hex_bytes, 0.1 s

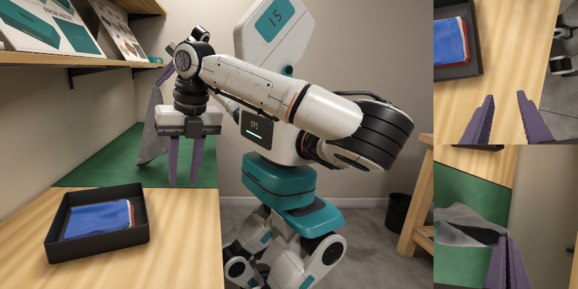R -242 65 1022, -67 72 -16, -73 -68 -2, 2. L -71 240 497, -12 98 16, 93 5 37, 38. Base. Camera 443, 1 31 95, 100 -2 0

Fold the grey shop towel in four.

800800800800800800FFF800800800800800800B3F800800800
